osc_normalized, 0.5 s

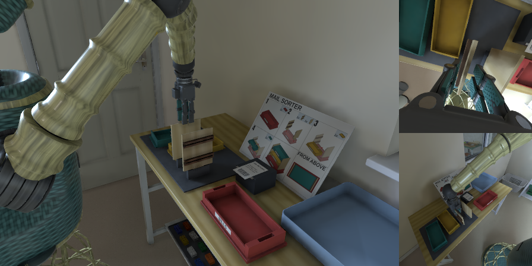R 638 134 1034, 0 0 -100, 2 -100 0, 31. Camera 186 -883 1522, 40 80 -45, 89 -46 -1

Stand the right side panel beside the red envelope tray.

[-0.002, -0.001, -0.148, 0.000, 0.000, 0.000, 0.53]
